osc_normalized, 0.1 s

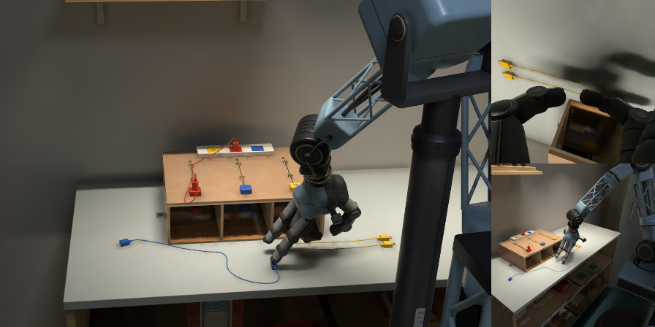R 563 111 50, 21 -23 -95, -1 97 -24, 18, tips 0 -22 158, 30 125 157, 0 19 160, -30 124 158. Base. Camera -853 616 985, 87 -19 -45, -21 -98 2

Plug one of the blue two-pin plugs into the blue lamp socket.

[0.000, -0.003, -0.004, 0.001, 0.000, -0.007, 0.76, 0.000, 0.000, 0.000, 0.000, 0.000, 0.000, 0.000, 0.000, 0.000, 0.000, 0.000, 0.000, 0.000, 0.000, 0.000]
